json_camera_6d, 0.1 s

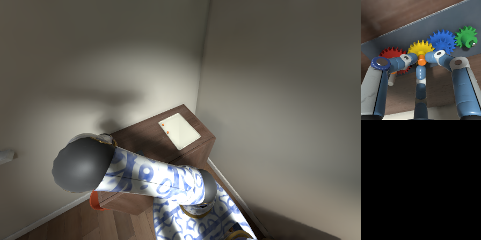R -332 253 707, -2 63 78, -94 -27 19, 16, tips 0 -15 145, 15 8 146, -14 8 145. Base. Camera 755, 0 -66 -75
{"arm": {"position": [-0.332, 0.253, 0.707], "rotation": [-0.326, 0.728, -0.603, -0.945, -0.268, 0.188], "gripper": 0.016, "thumb": [0.000, -0.015, 0.145], "index": [0.015, 0.008, 0.146], "middle": [-0.014, 0.008, 0.145]}, "base": [0.000, 0.000, 0.000]}

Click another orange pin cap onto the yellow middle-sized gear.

{"arm": {"position": [-0.331, 0.240, 0.696], "rotation": [-0.335, 0.726, -0.601, -0.942, -0.274, 0.194], "gripper": 0.019, "thumb": [0.000, -0.017, 0.145], "index": [0.016, 0.009, 0.146], "middle": [-0.016, 0.009, 0.145]}, "base": [0.000, 0.000, 0.000]}
